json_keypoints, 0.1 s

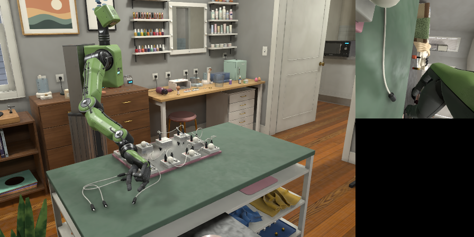R 460 -781 896, -6 -84 -55, 99 -10 5, 11, tips 16 28 124, 15 66 125, 6 43 74, -10 40 66. Base. Camera 769 -1617 1415, -17 94 -29, 98 17 -2
{"arm": {"points": [466.7, -680.8, 961.9, 444.2, -779.4, 895.5, 475.4, -782.6, 897.0], "thumb": [15.6, 28.2, 124.0], "index": [15.2, 65.9, 125.3], "middle": [6.4, 43.2, 73.7], "ring": [-9.8, 40.0, 66.0]}, "base": [0.0, 0.0, 0.000]}

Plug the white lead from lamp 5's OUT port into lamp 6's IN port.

{"arm": {"points": [464.6, -680.1, 953.7, 442.7, -778.3, 886.5, 474.2, -781.4, 888.2], "thumb": [15.9, 28.1, 124.0], "index": [15.8, 65.6, 125.2], "middle": [6.4, 43.2, 73.4], "ring": [-9.8, 40.0, 66.1]}}
